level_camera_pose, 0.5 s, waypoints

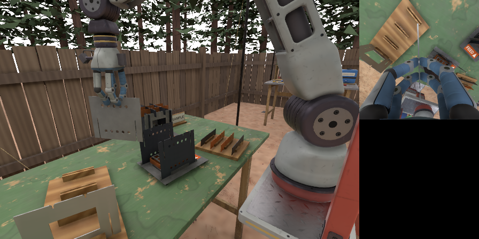R -202 116 532, -1 100 1, 22 -1 98, 0, tips 18 -5 145, 18 6 146, -18 6 145, -18 -5 145. Camera 414, -1 32 95, 100 2 0
R449529383499600501522499598000t500500500i500500500m500500500r500500500

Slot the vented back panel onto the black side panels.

R468521394500600501562499578000t500524484i500464474m500466476r500535475
